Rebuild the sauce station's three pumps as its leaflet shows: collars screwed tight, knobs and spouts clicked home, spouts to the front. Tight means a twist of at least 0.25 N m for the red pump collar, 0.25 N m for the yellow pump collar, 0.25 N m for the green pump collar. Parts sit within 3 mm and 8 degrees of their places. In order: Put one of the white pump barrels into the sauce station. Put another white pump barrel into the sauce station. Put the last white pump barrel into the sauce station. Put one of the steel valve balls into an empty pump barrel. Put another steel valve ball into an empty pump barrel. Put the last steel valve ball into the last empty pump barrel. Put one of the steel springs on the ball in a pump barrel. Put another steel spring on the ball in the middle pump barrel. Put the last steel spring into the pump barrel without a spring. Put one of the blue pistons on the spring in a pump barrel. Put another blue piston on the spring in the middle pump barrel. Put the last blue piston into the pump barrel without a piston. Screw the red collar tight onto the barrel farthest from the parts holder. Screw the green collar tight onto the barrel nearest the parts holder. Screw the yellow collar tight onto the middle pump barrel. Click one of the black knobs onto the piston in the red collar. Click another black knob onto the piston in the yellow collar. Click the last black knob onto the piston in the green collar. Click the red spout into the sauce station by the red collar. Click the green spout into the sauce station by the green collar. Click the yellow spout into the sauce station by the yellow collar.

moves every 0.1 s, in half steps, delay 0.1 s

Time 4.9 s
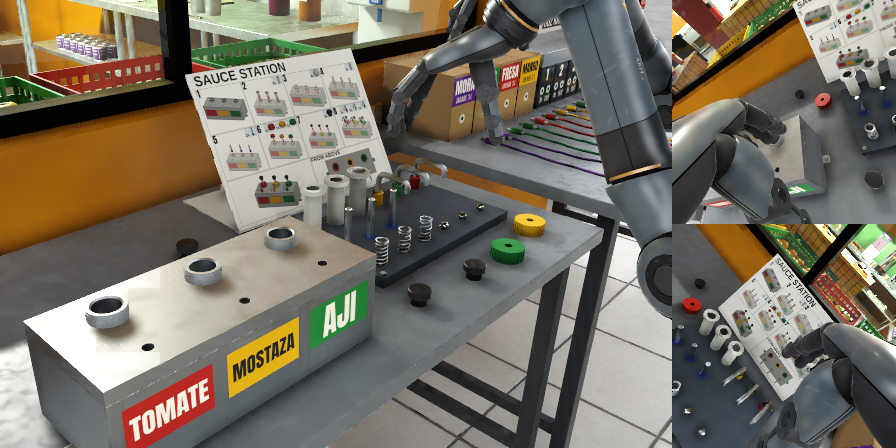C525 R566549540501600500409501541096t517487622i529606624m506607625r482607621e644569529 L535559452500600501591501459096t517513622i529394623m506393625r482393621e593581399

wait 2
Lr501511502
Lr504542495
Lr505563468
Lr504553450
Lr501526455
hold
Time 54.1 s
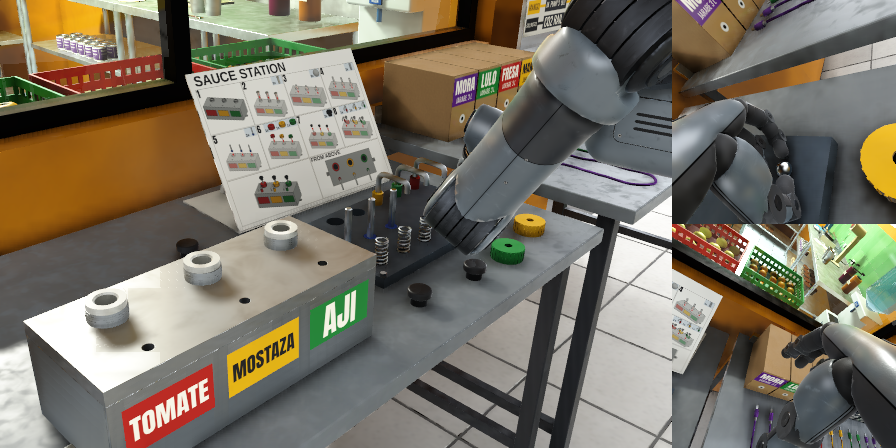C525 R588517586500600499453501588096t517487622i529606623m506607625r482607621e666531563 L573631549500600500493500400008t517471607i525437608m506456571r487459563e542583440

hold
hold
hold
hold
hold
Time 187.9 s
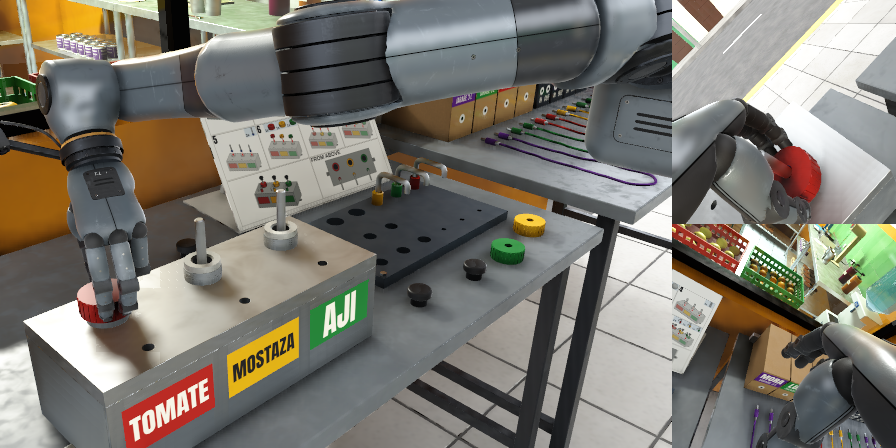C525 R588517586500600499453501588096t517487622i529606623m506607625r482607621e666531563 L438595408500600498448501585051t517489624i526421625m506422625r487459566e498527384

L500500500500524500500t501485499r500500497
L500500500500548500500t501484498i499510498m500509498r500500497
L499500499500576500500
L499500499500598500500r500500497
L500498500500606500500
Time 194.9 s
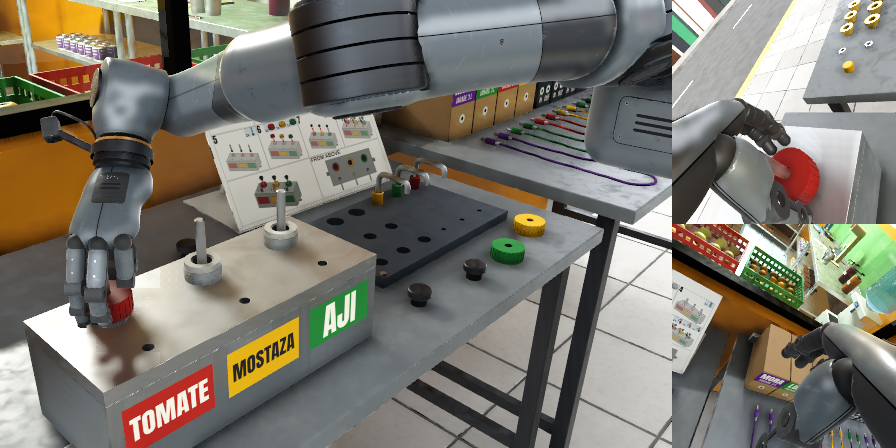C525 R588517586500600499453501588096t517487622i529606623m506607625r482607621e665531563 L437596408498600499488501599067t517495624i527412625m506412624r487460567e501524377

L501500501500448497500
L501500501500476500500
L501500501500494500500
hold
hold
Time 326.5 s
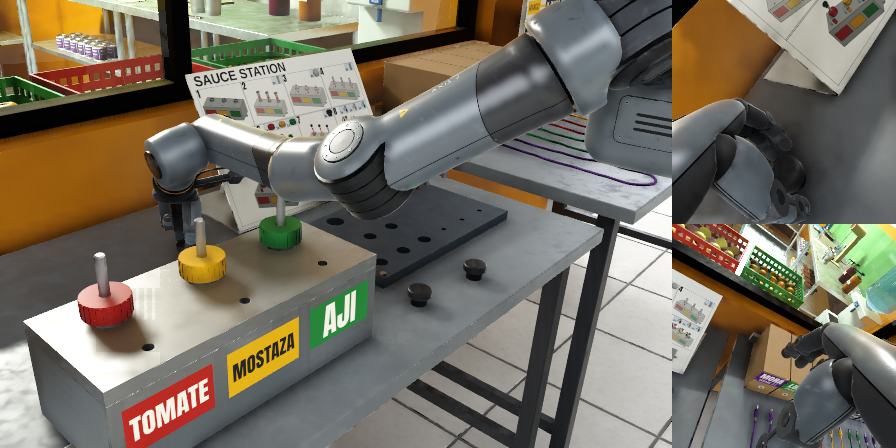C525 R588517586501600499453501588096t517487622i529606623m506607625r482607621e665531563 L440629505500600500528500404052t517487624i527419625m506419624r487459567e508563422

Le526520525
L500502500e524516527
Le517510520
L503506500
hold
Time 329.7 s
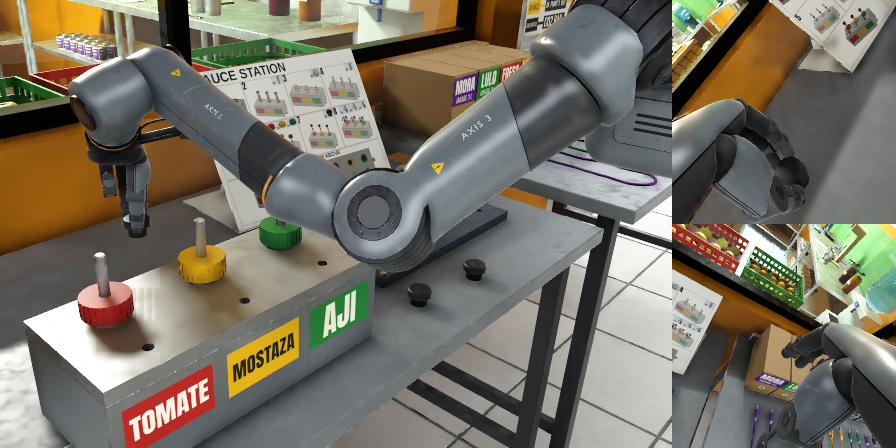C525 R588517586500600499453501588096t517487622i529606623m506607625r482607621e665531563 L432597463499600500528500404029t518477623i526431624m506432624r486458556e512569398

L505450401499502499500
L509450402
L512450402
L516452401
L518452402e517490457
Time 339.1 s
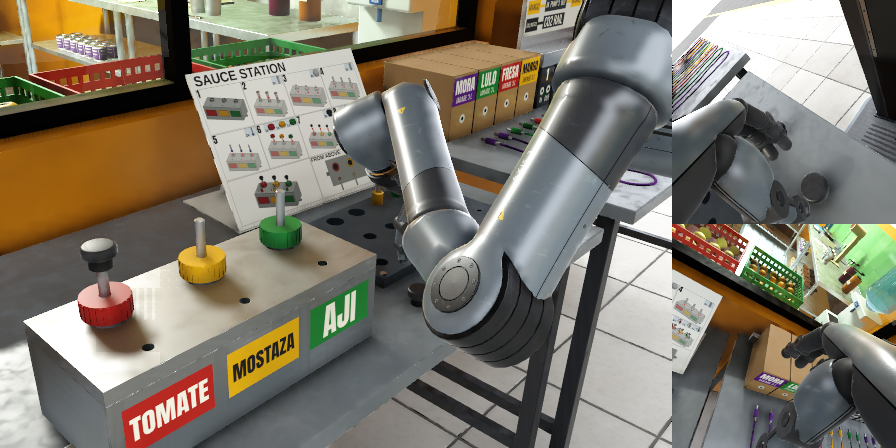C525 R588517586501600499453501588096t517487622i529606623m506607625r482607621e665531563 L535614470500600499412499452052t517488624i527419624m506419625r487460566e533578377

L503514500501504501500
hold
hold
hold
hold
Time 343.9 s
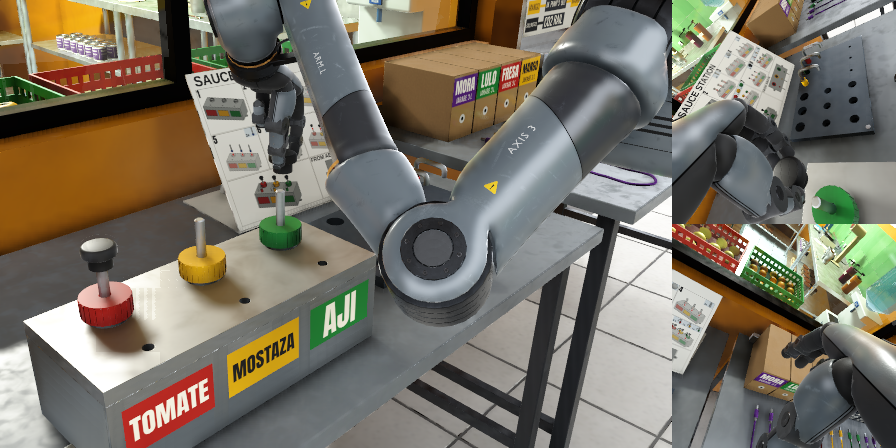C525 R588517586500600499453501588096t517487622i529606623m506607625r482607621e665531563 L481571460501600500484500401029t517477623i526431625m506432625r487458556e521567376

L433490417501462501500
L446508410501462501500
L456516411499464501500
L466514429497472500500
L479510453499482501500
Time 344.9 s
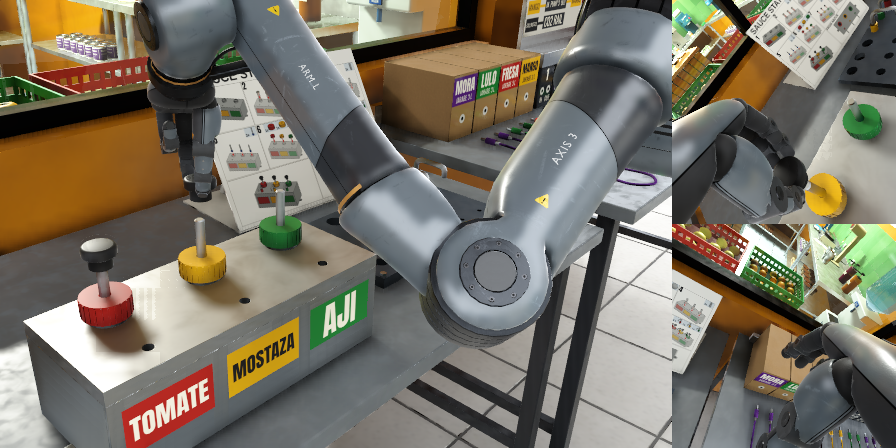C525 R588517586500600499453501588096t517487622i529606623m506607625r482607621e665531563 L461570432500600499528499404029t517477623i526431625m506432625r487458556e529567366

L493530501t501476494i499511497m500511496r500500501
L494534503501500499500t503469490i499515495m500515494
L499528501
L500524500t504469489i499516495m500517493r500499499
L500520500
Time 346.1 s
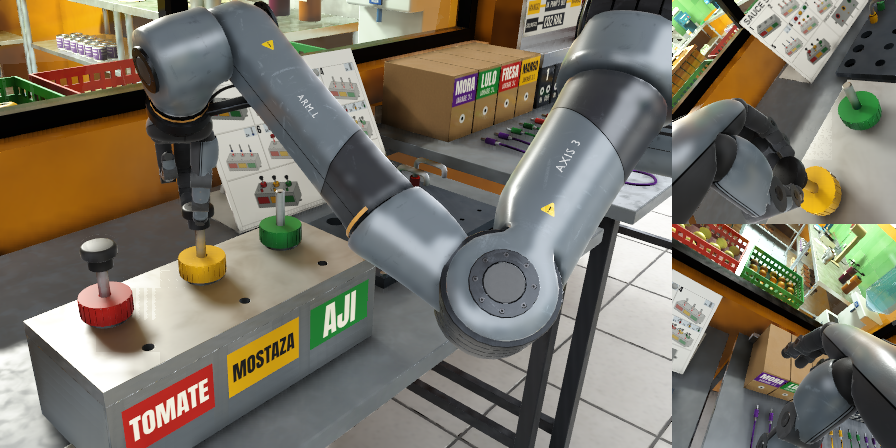C525 R588517586500600499453501588096t517487622i529606623m506607625r482607621e665531563 L460579433501600500528500404027t516476623i525432624m506432625r486457556e531569366

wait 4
L500508500
L500518500
L500524500
L501526499t505469489
L500526500
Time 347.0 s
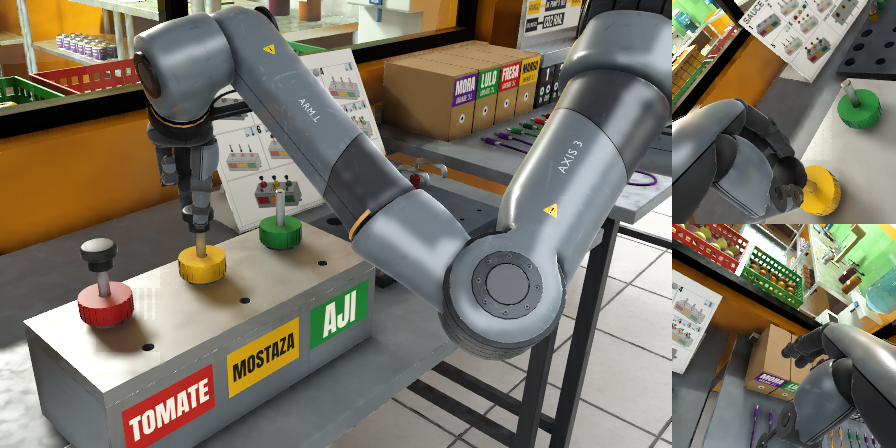C525 R588517586500600499453501588096t517487622i529606623m506607625r482607621e665531563 L460580433500600500528500404028t516476623i525432624m506432624r486457556e532570366

hold
hold
L499522499
L499512499
L499500499
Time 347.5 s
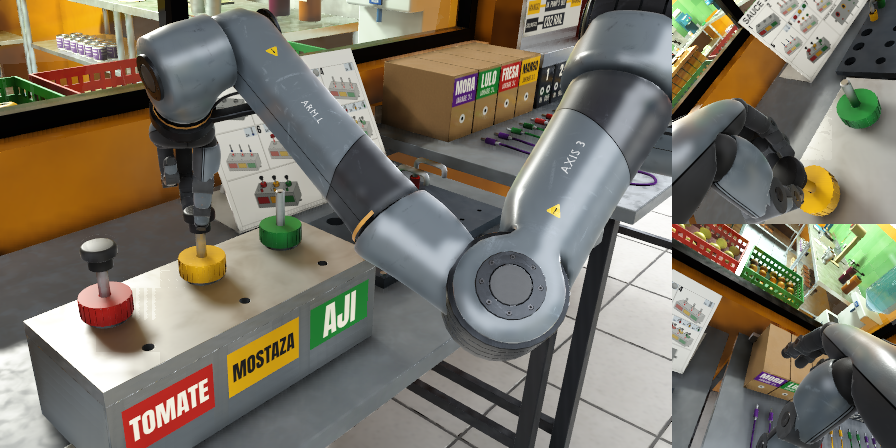C525 R588517586500600499453501588096t517487622i529606623m506607625r482607621e665531563 L460581433499600500528501404028t516477623i525432624m506433624r486457556e532570366

L497488500
L499476499
L501468499
L503470500
L501484501t503468489m500516494
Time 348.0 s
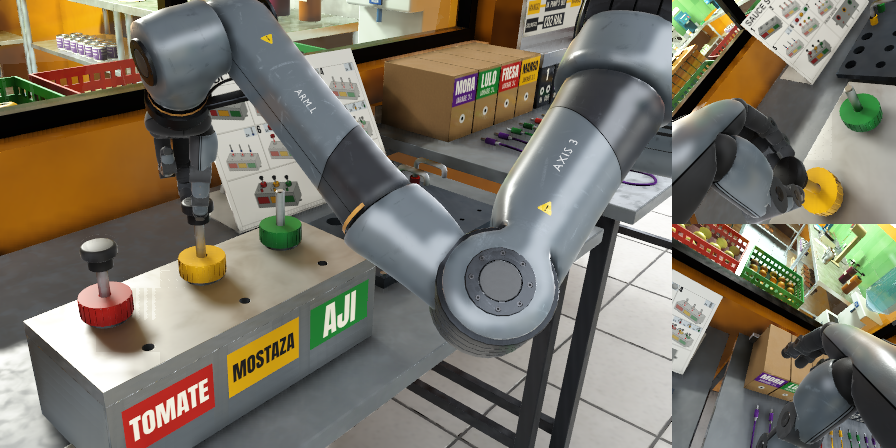C525 R588517586501600499453501588096t517487622i529606623m506607625r482607621e665531563 L460577432501600500528500404028t517476623i525432624m506433624r486457556e530568366

L499492501
R500500500 L501492499
L501492499
R506500500 L501492501
L501494501
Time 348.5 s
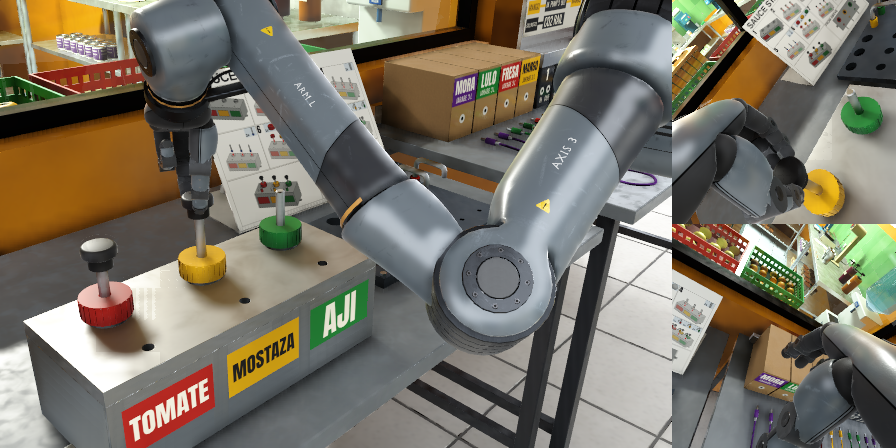C525 R587517586501600499453501588096t517487622i529606623m506607625r482607621e665531563 L460576432501600500528500404027t516476623i525432624m506433625r486457556e530568366

L501504501
L501516499
L501526499
L500526500
L500514500
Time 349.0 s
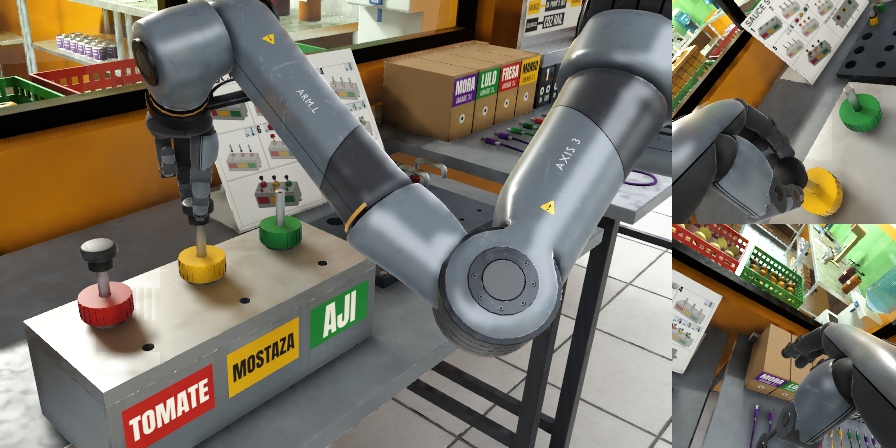C525 R588517586500600499453501588096t517487622i529606623m506607625r482607621e665531563 L460578432500600500528500404027t516476623i525432624m506432625r486457556e531569366

hold
R500500500
hold
hold
Lt502477494i499511498m500512496
Lt501493499i500503499m500504499
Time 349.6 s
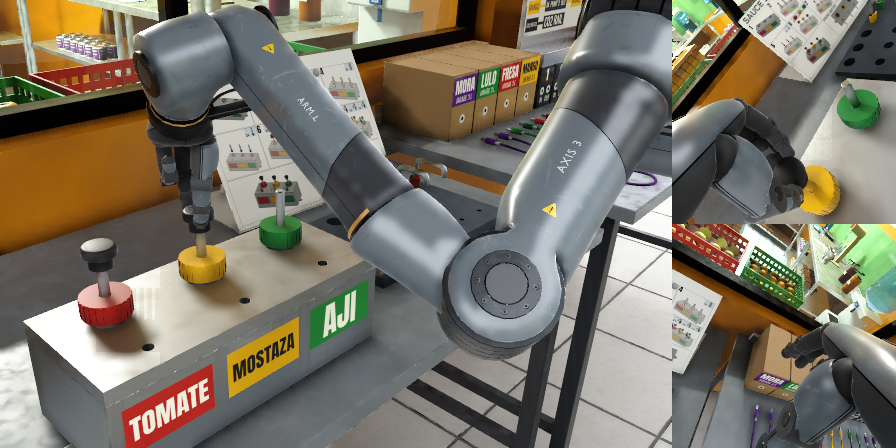C525 R588517586500600499453501588096t517487622i529606623m506607625r482607621e665531563 L460580433501600500528500404027t516476623i525432624m506432625r486457556e532569366

Lt500501500i500499500m500499500
Lt500501500i500499500
Lt500501500i500498500m500498500
Lt500502500i500498500m500498500
Lt500505500i501493500m500493500r500501502
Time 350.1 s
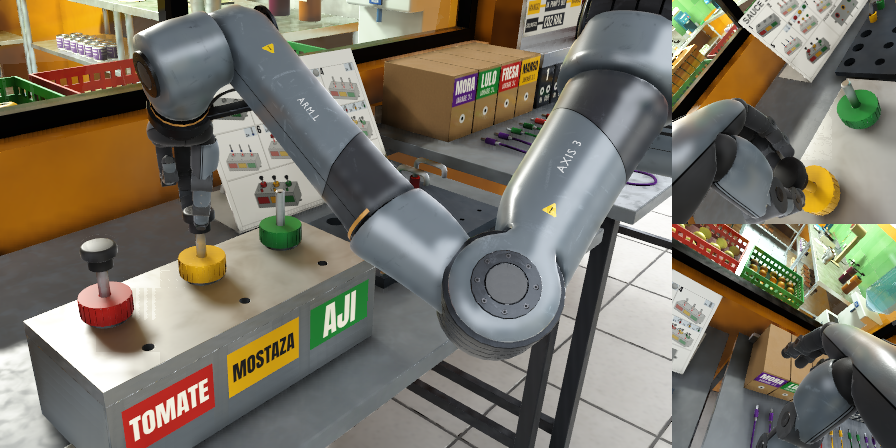C525 R588517586500600499453501588096t517487622i529606623m506607625r482607621e665531563 L460580433501600500528500404033t516479624i526430625m506430625r486457556e532569366

Lt501510499i501489500m500488499r500502506
Lt501508500i501491500m500490499r500503506
Lr500502507
Lt500501500m500499500r500501505
hold
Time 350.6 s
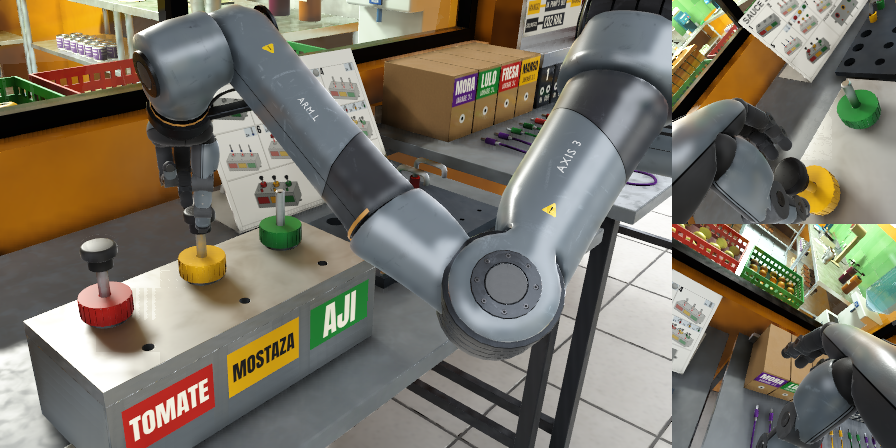C525 R588517586500600499453501588096t517487622i529606623m506607625r482607621e665531563 L460580433501600500528500404053t517488624i527419625m506419624r487460564e532569366

Lr500500502
L500498500
L500494500
L501478501
L507464507500504500500
L528458525500518500500
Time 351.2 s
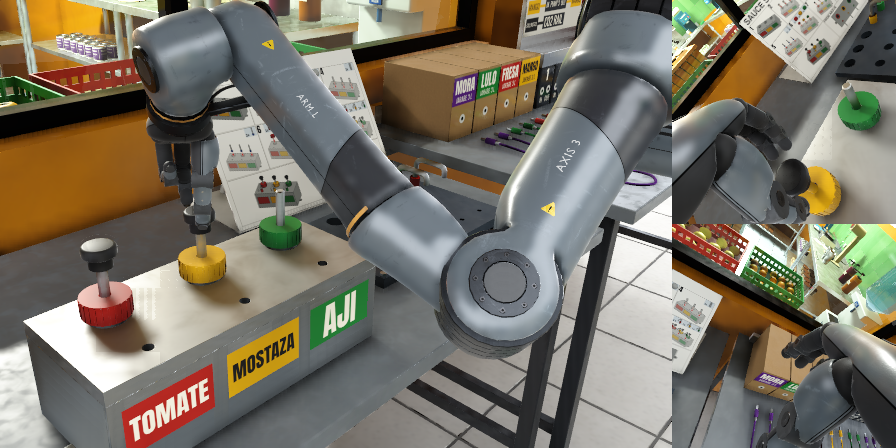C525 R588517586501600499453501588096t517487622i529606623m506607625r482607621e665531563 L460578433501600500528500404052t517488623i527419625m506419624r487460567e531569366

L553462546500532500500
L571480562500538500500
L578500569500540500500
L581510572500540500500e494514523
L581512569500542500500
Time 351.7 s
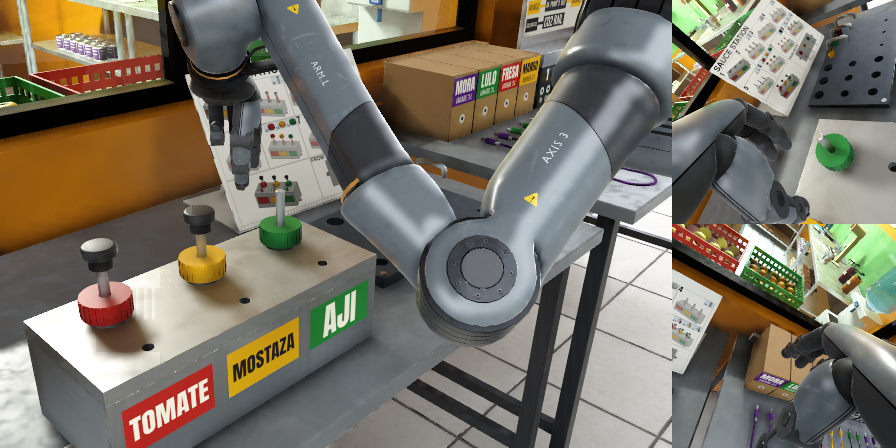C525 R588517586501600499453501588096t517487622i529606623m506607625r482607621e665531563 L474571445500600500501500400052t517488623i527419625m506419624r487460567e527568369

L582518567501542499500
L584522563501542499500
L585528559501540499500
L585534556500540500500
L587540552500540500500
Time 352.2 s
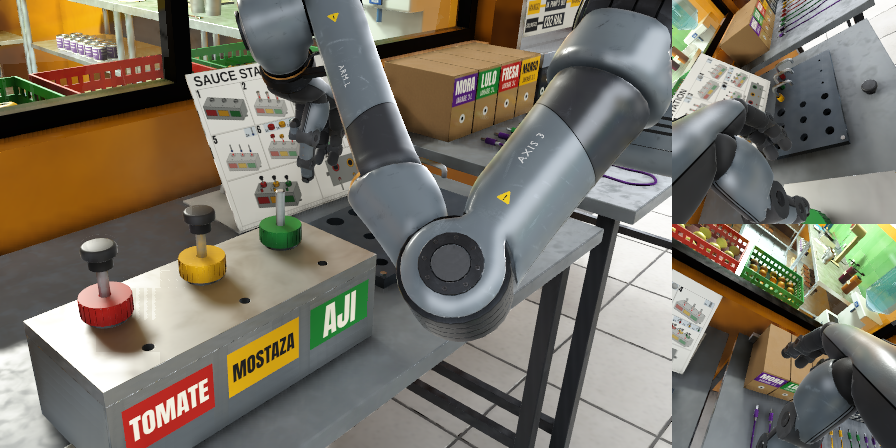C525 R588517586501600500453501588096t517487622i529606623m506607625r482607621e665531563 L497577463500600500462500407052t517488623i527419625m506419624r487460567e525571375

L587544549501542499500e502520530
L585548545501542499500e503522531
L584552541500540500500e502518530
L585554536500540500500e502516530
L585556534501540499500e504518533
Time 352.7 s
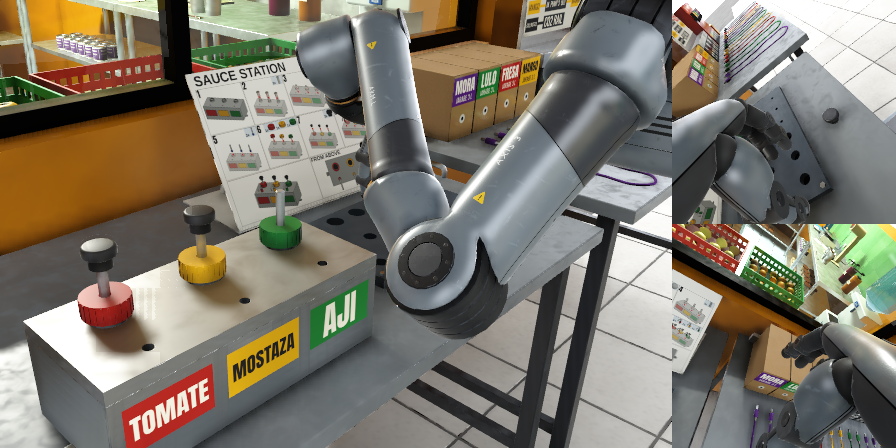C525 R588517586501600500453501588096t517487622i529606623m506607625r482607621e665531563 L521589476499600499430499429052t517488623i527419625m506419624r487460567e525575383

L582558534501540499500e504518535
L584560532501542499500e506516540
L582560531500542500500e504516544
L582560531500540500500e506518548
L581558529501538499500
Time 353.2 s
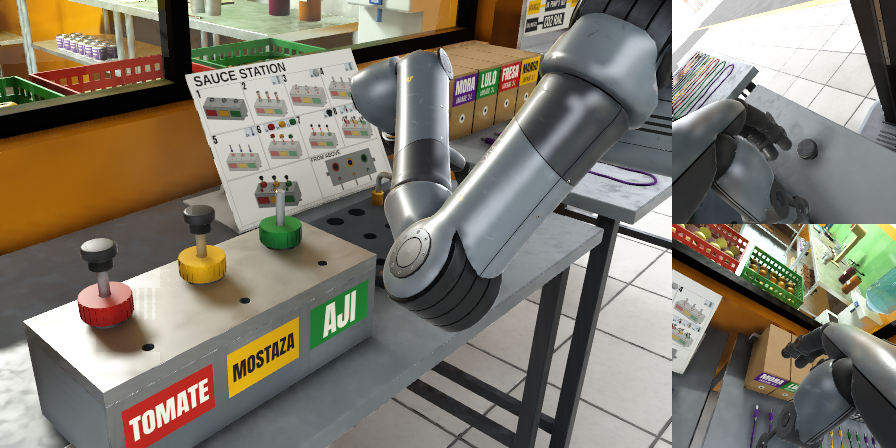C525 R588517586501600500453501588096t517487622i529606623m506607625r482607621e665531563 L543605485499600499408499461052t517488623i527419625m506419624r487460567e526579393

L574552528501536499500
L555540521500528500500
L535524513501518501500
L517512506
hold
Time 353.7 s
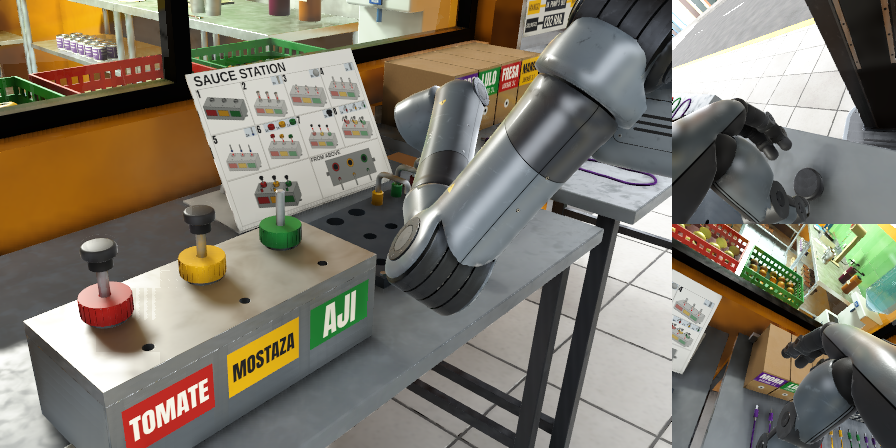C525 R588517586501600499453501588096t517487622i529606623m506607625r482607621e665531563 L560618491499600500401499489052t517488623i527419625m506419624r487460567e527582405

hold
hold
L499512499500500497500
L499526496
L499536496
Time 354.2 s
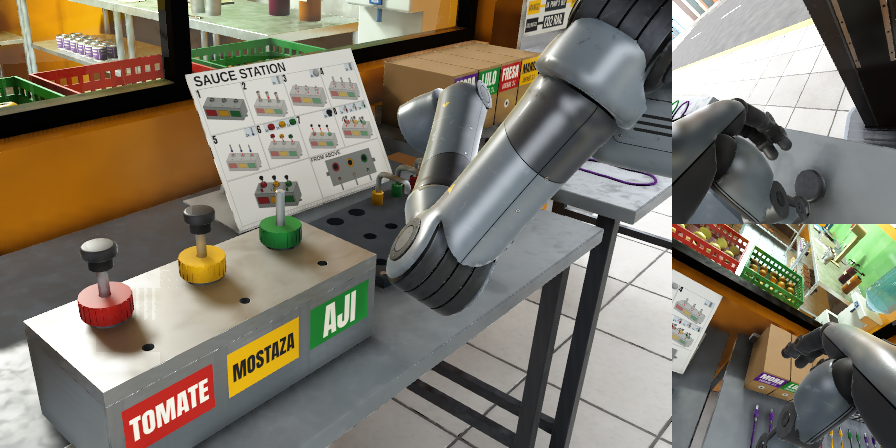C525 R588517586500600499453501588096t517487622i529606623m506607625r482607621e665531563 L561619491500600500401500489052t517488623i527419625m506419624r487460567e527583405

L499540499
L499536499
L500526500
L500512500
hold
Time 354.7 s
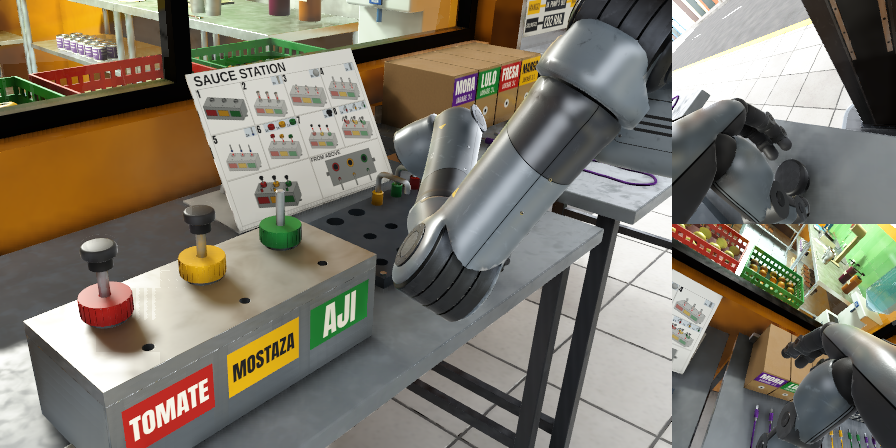C525 R588517586500600499453501588096t517487622i529606623m506607625r482607621e665531563 L561628491500600500401500489052t517488623i527419625m506419624r487460567e529584404

hold
hold
Lt500495500i500505500m500505500
hold
Lt500495500i500505500m500505500
Lt500496500i500505500m500505500
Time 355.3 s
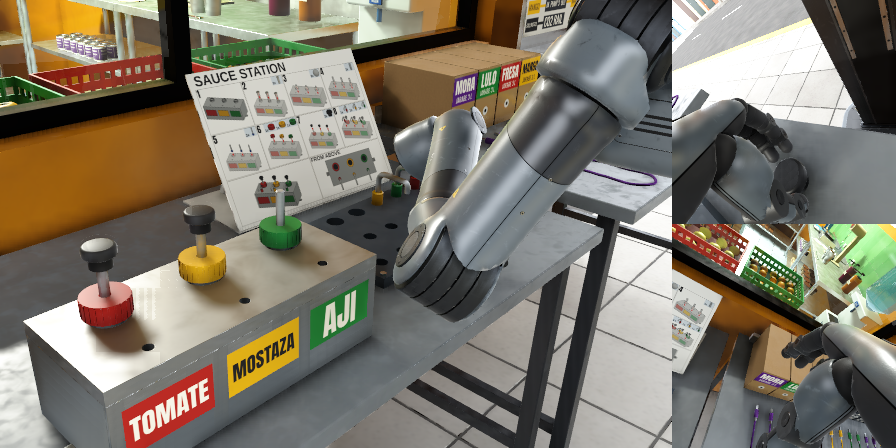C525 R588517586500600499453501588096t517487622i529606623m506607625r482607621e665531563 L561629491500600500401500489044t517484623i526423625m506423624r487460567e529584404

Lt500496500i500505500m500505500
Li500505500m500505500
Lt500497500i500505500m500505500
Lt500496500i500505500m500505500
Li500505500m500505500
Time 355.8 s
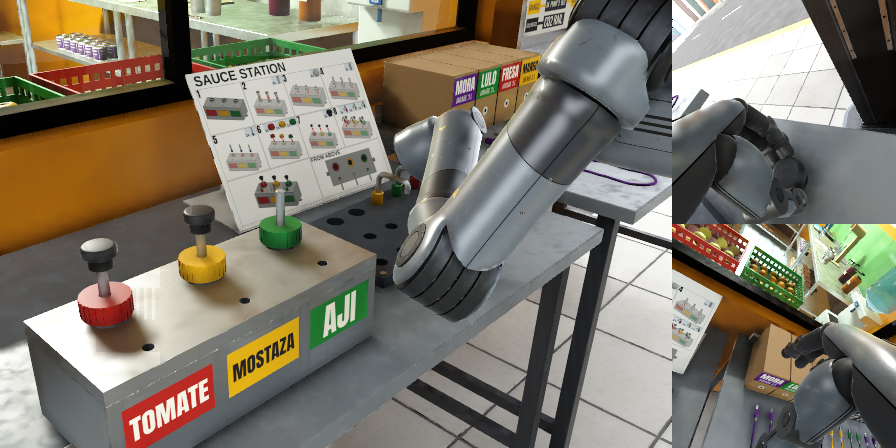C525 R588517586500600499453501588096t517487622i529606623m506607625r482607621e665531563 L561629491500600500401500489033t517480623i526430625m506430625r487460567e529584404

Lt500500501i500501500m500501500
Lt500496499i500502499m500501499r500500499
Lt501491499i500503499m500502499r500500497
L500502500t501488498i500504499m500504499
Lt501490498i500505499m500504499r500500497
L499490499499498499500t501489498i499507499m500506498r500500497
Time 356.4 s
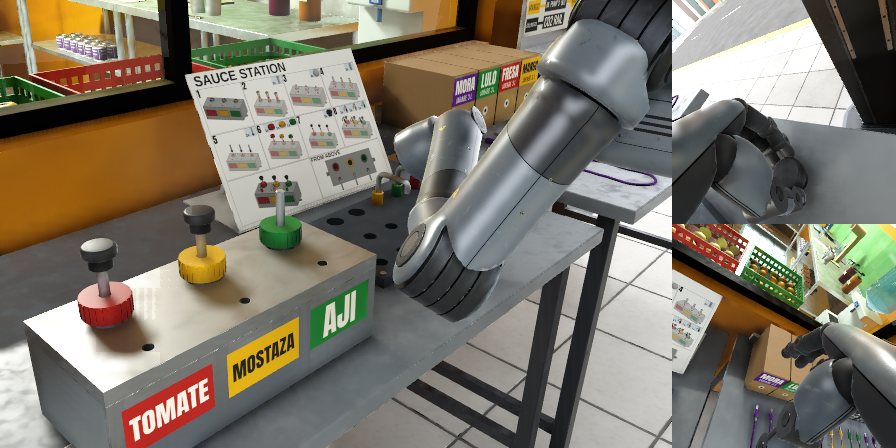C525 R588517586501600499453501588096t517487622i529606623m506607625r482607621e665531563 L561629491500600500401500489030t517478624i525431625m506432625r487460564e529584404

L497470497499494499500r500500497
L482448493500488500500r500500497
L459430482500478500500r500500497e494490466
L439422471500472500500e493488453
L428426465500468500500r500499498
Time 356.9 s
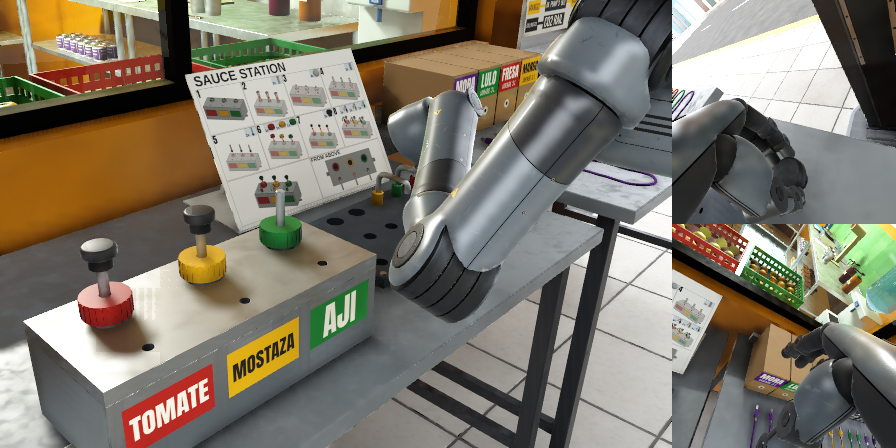C525 R588517586500600499453501588096t517487622i529606623m506607625r482607621e665531563 L556618489501600500402501480029t517478624i525432625m506432624r487460560e528582400

L422430462499468501500
L421430464499468501500
L418432464500468500500r500499499
L418434461499468499500
L418436461497468500500
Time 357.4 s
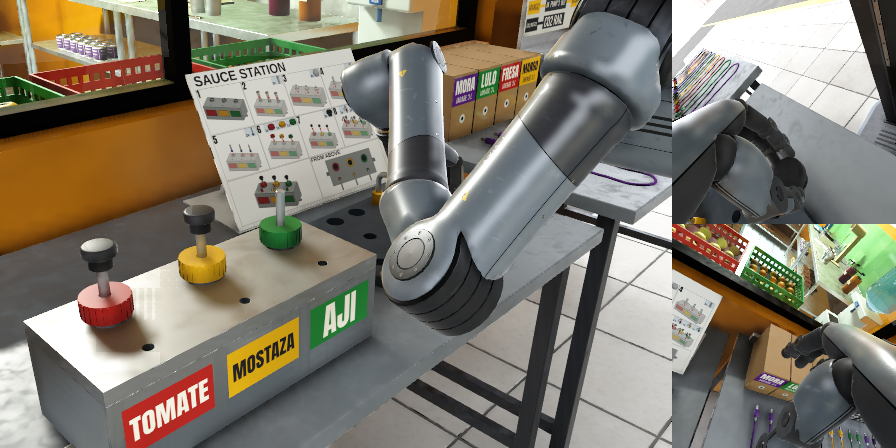C525 R588517586500600499453501588096t517487622i529606623m506607625r482607621e665531563 L535599479500600501413500452029t517478624i525432625m506432624r487459558e525577387

L415440461499466501500r500499499e494480472
L411444459499468501500e497484475
L409448458500468500500
L409452458500468500500
L406454458499468501500
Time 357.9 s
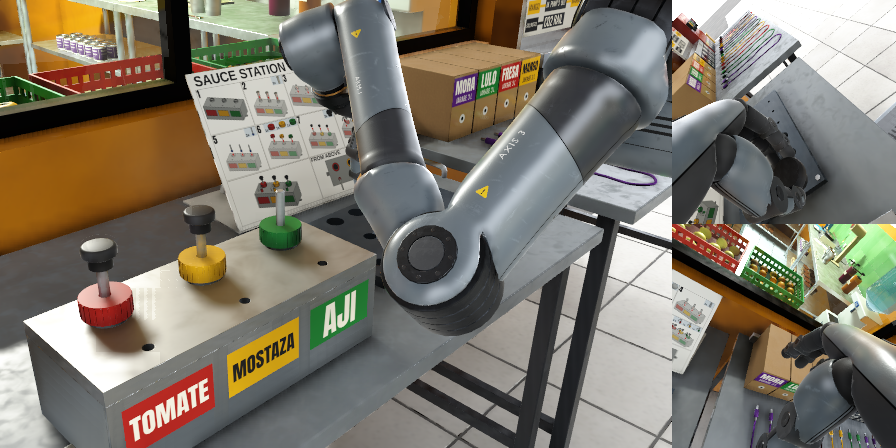C525 R588517586500600499453501588096t517487622i529606623m506607625r482607621e665531563 L512583468500600500431500427029t517478624i525432625m506432624r486457556e523571378

L406458458499468501500
L409460458499468501500
L423466464499474501500e483462477
L445476473500482500500e484460476
L467486485500488500500
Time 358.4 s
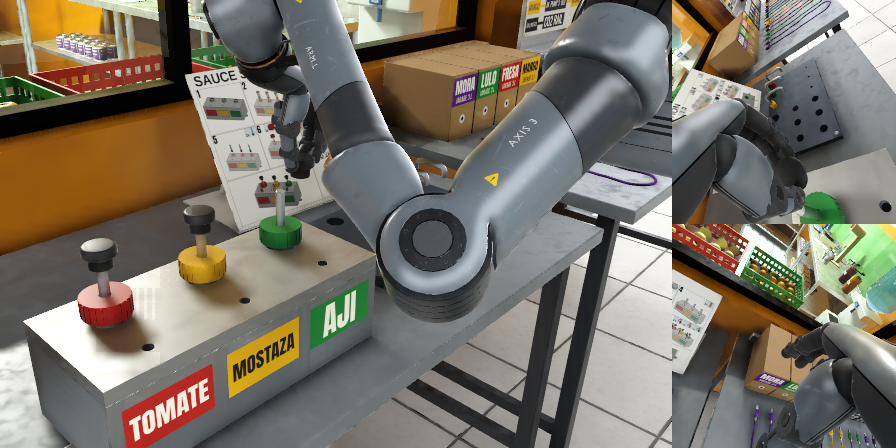C525 R588517586500600499453501588096t517487622i529606623m506607625r482607621e665531563 L488572457500600500455500411029t517478624i525432625m506432624r486457556e520564373

hold
L497498500
hold
hold
L500516500t501482495i499510497m500509497r500500501
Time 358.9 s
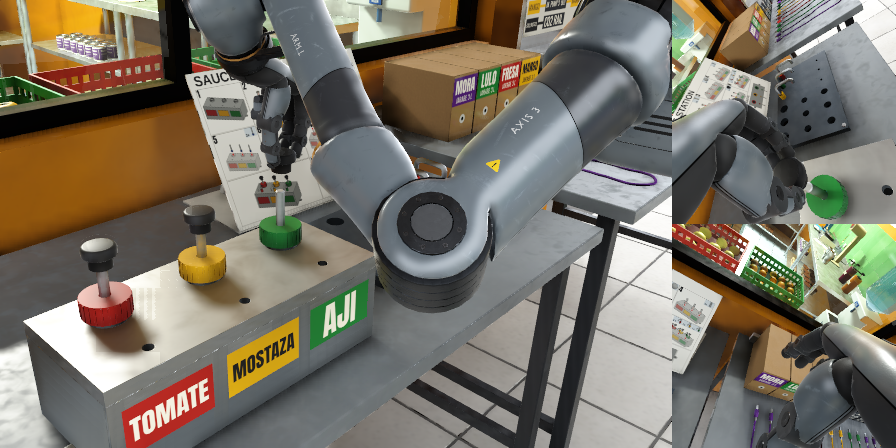C525 R588517586500600499453501588096t517487622i529606623m506607625r482607621e665531563 L483570455500600500460500409029t517478624i525432625m506432624r486457556e518561372

L499530501t502471491i499515495m500514495
L497532503t503469490i499516495m500515495
L499528501t503469489i499517495m500515494
L500524500r500500499
L499520499t504469490
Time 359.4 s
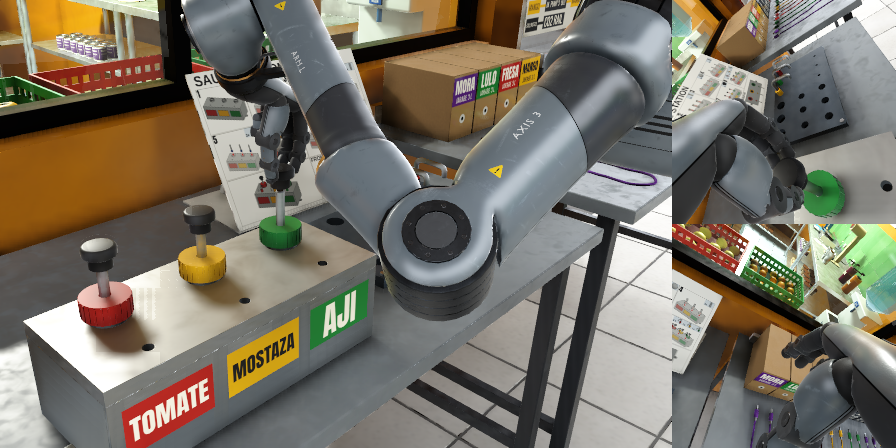C525 R588517586501600499453501588096t517487622i529606623m506607625r482607621e665531563 L483576456500600500459500409028t516477623i525433625m506433625r486457557e520563371

L499512499m500516494
hold
hold
hold
L501510501
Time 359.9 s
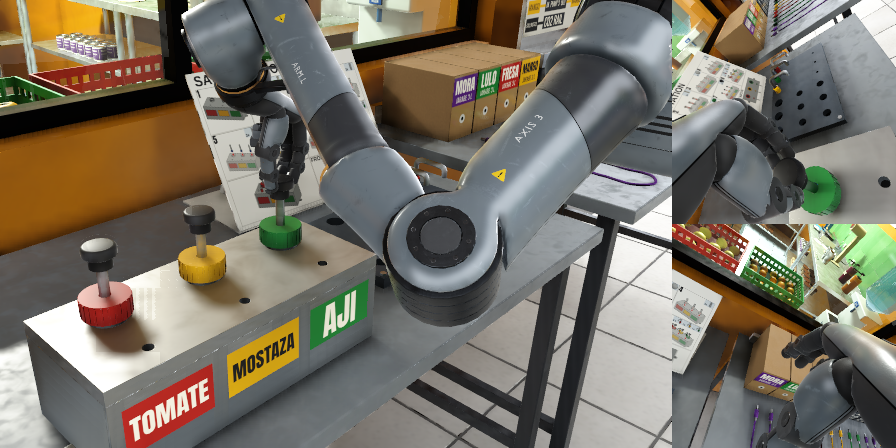C525 R588517586501600499453501588096t517487622i529606623m506607625r482607621e665531563 L483579456500600500459500409027t516477623i525433625m506433625r486457556e521564371

L500518500
L500522500
L500526497
L499526499
hold
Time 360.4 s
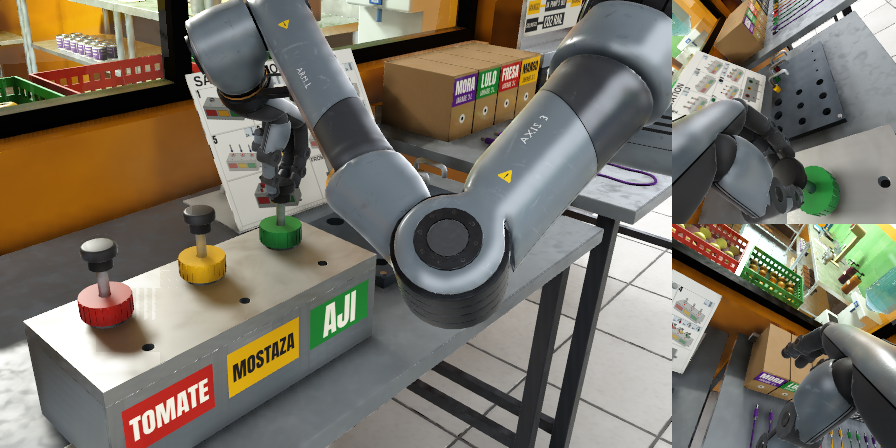C525 R589517586500600500453501588096t517487622i529606623m506607625r482607621e665531563 L483581456499600500460500409028t516477623i525433625m506433624r486457556e522564371

hold
L499522499
L499512499
L499502499
L497490500
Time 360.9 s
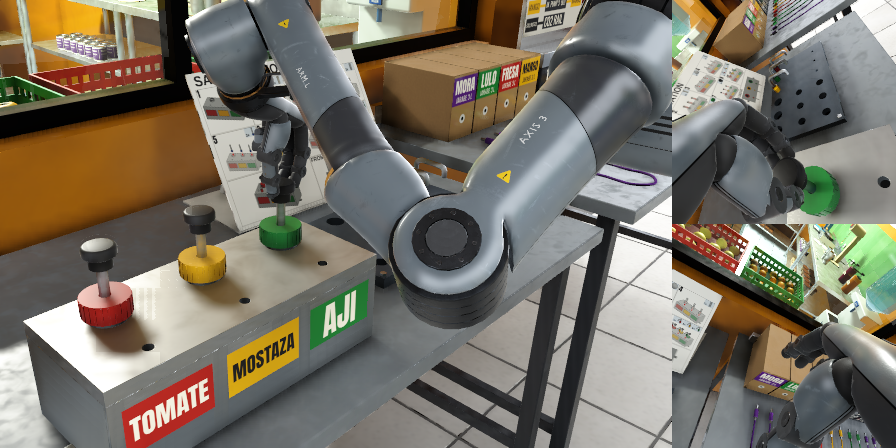C525 R588517586500600500453501588096t517487622i529606623m506607625r482607621e665531563 L483580456499600500460500409027t516477623i525433625m506433624r486457556e522564371

L499478499
L500468500
L501470499
L501484499
L500494500
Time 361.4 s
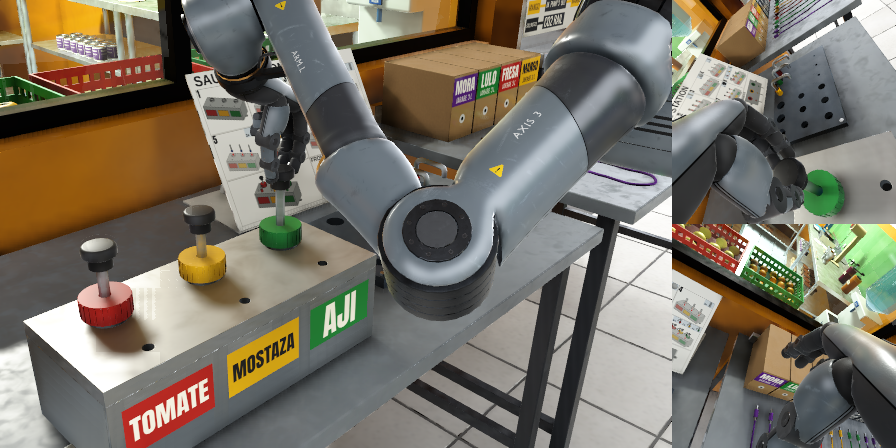C525 R588517586500600499453501588096t517487622i529606623m506607625r482607621e665531563 L483575456500600500459499409027t516477623i525433625m506433625r486457556e520562371

hold
R501500499 L501492499
L501494499
R503500500 L501504501
L501516501
L501526499
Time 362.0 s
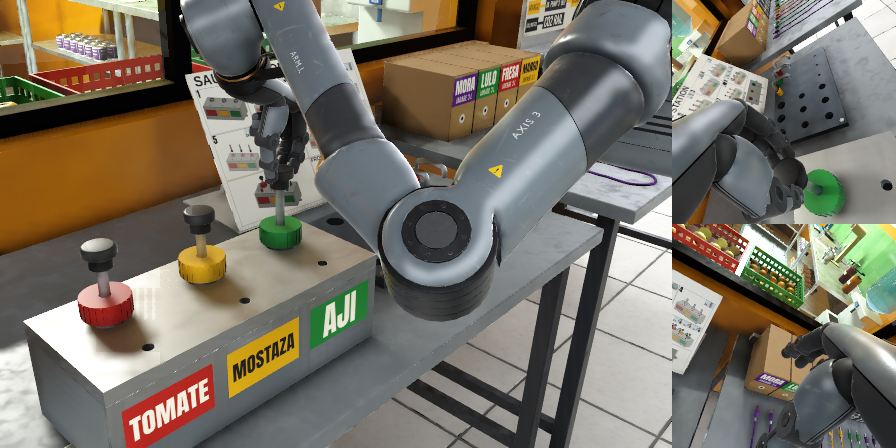C525 R587517586501600499453501588096t517487622i529606623m506607625r482607621e665531563 L483576456500600500459500409027t516477623i525433625m506433625r486457556e520562371

L500526497
L500516500
hold
hold
Lt503476493i499512496m500512495
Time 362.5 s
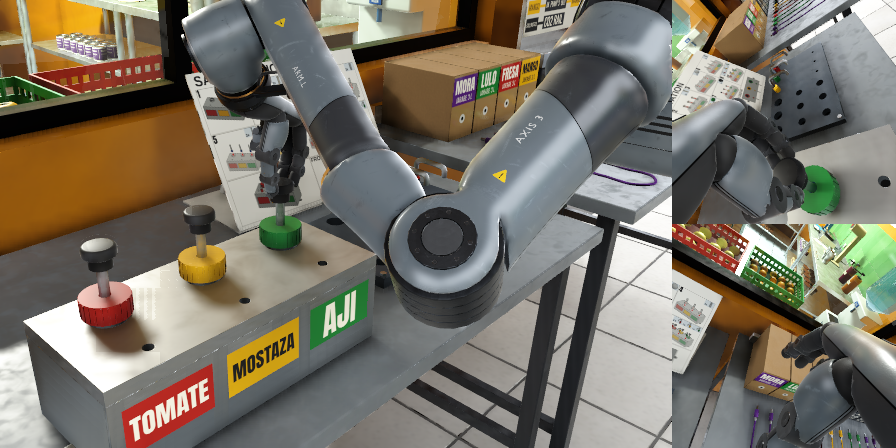C525 R588517586500600499453501588096t517487622i529606623m506607625r482607621e665531563 L483580456500600500459500409027t516477623i525433625m506433625r486457556e522564371

Lt501492499i500504499m500504499
Lt500501500i500499500m500499500
Lt500501500i500499500
Lt500501500i500498500m500498500
Lt500501500i500498500m500498500
Lt500504500i501494500m500494500r500501502
Lt501506500i501492500m500492500r500501505
